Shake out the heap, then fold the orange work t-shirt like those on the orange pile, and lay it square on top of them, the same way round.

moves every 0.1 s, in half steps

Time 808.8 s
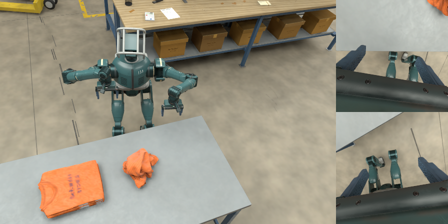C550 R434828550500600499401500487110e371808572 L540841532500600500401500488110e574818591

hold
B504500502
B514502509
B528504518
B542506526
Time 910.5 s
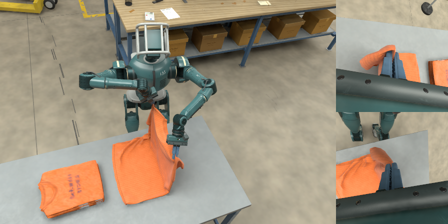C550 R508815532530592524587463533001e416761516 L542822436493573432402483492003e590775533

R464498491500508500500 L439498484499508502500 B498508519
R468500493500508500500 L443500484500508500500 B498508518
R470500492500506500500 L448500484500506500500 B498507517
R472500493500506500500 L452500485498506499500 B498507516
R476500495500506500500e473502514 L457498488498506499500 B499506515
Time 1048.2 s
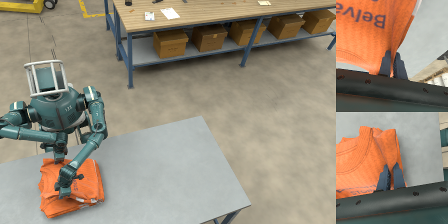C550 R371858444469594488464500593008e317781445 L390858393467593481537494407008e433817473

L500498500
hold
R494510499502502496500 L495510497499500497500
R488526497504502493500 L489526495502500492500
R482536496504500491500 L485536495503498490500
R485538495505500489500 L485538495501498489500
R487538498505500489500 L487538496501500489500
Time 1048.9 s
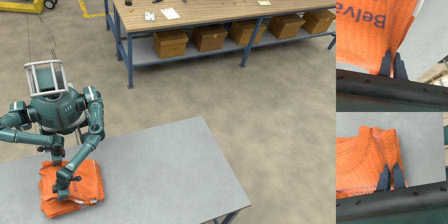C550 R368864443475596491465500594008e312784442 L387864392473595482537493408008e429819472

R487540498505500489500 L488538497502500487500
R488540497505502489500 L491540496503500488500
R492538498504502491500 L493540496503500490500
R492540498504500491500e486514489 L493540496503500490500
R492540498503500490500 L493540496503500490500
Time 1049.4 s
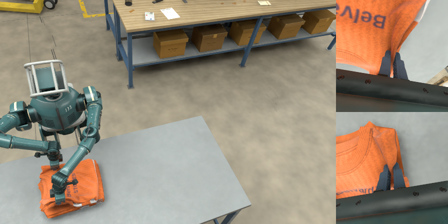C550 R366874443483598494466499594008e307789438 L385874391482597484536492407008e421823470

R494540499503500488500 L495540497503500490500
R496542500505500489500 L496542498503500490500
R496542500504500491500 L497540496504500491500
R497540501504500491500 L497540496504500491500
R499530502504500493500 L499530497502500492500
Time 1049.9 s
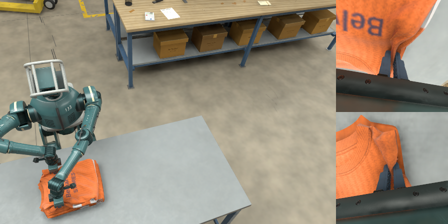C550 R364885442493600497465500594008e303794434 L384885391491599488536493407008e409829469

hold
hold
hold
hold
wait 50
R496508500 L497510496499500502500
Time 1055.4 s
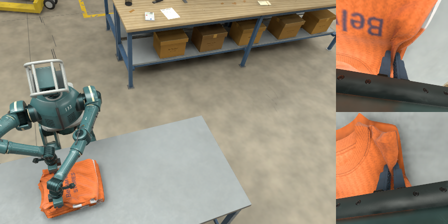C550 R365885442495600497465501594008e302795434 L384885391493599489536492407008e407829469

R496500500 L497502496498498504500
R496494500 L495496496497500505500
R495490502 L495490496496500505500
R490490502504498502500 L493488492494500504500
R488492501 L492490489493498501500
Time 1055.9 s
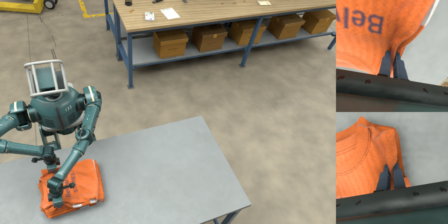C550 R363883442495600498465500594008e300794435 L383883390490599486536491407008e411828469

R493496501501500503500
hold
R499500502
hold
R499500502502500501520 L499500497499500502520
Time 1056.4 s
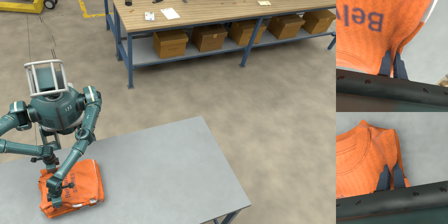C550 R362882442494600498465499594008e299794435 L382882389490598485537489408008e411827469

R498502504 L502500496497500501500
R498506504500500500500 L500502496496500500500
R498506504 L500504496
R497504505 L501504494496500498500
R496502507 L504502493496500498500
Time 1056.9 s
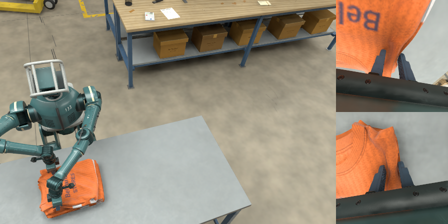C550 R362883443494600499465499594028e299794435 L382883388491598482537487408028e412827469

R496502509 L504500491494500499500
R496502513 L506500487494500499500
R495502515 L505500485493498496500
R494500517 L504500482493498496500
R494500517e499490506 L506500483493498496500
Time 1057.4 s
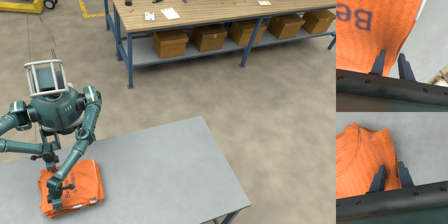C550 R361884446494600499465499594028e299793435 L383883386493597477537482409028e411827469

R494500517 L507500481490498497500
R492502521 L508498479490500497500
R492500521 L508496479490500497500
R492496521 L505496480489498495500
R496486518 L509488482491498496500
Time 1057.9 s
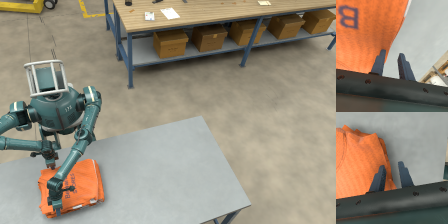C550 R359883452494600498465499594028e299791436 L386882380496595468538472412028e410828469

R499476515 L509476486492498498500
R506456510 L514454494
R514432507 L517432502498500499500
R520416505 L519416507
R521410503e492464525 L517410511
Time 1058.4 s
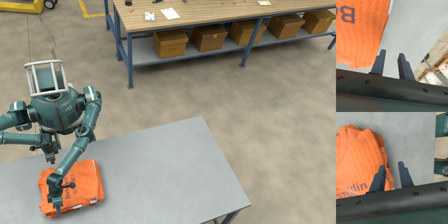C550 R361869454494600498465499594028e296786440 L389868379497594465538468413028e413820470

R516434503 L514434509
R508472502500500500500 L505472504
L500498500
R499502497
R500500500500500500528 L500500500500500500528
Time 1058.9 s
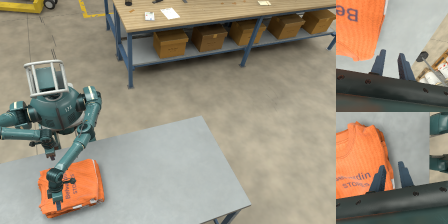C550 R363861455494600499465499594028e296783443 L391860380497594465538469413028e415816471

R521504499 L515504514504500500500
R549508495499500497500 L535510533510500498500
R569510496 L552510543512500497500
R573508496502500496500 L552510548514502498500
R572508497 L550510549515502501500
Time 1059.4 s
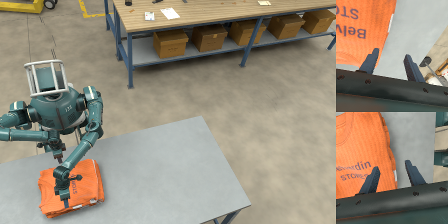C550 R375862454495600499465499594056e308784441 L400861388499596472537475410056e428814473

R572510495e566506501 L551512547515500501500
R573510496499500497500 L551512547514500498500
R572508495500500496500 L551510547514502498500
R571508497500500496500 L551510547516502499500
R572508495 L551510547516500499500
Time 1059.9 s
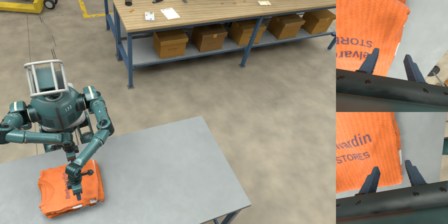C550 R394865453498600500465499594056e325787441 L413864400499599485536487408056e443813478

R573510496499500497500 L551510547514500498500e540492522
R572510495500500496500 L551510547514500498500
R572508495 L551510547514502498500
R571508497 L551510547514502498500
R550506498501500498500 L537506534512500499500
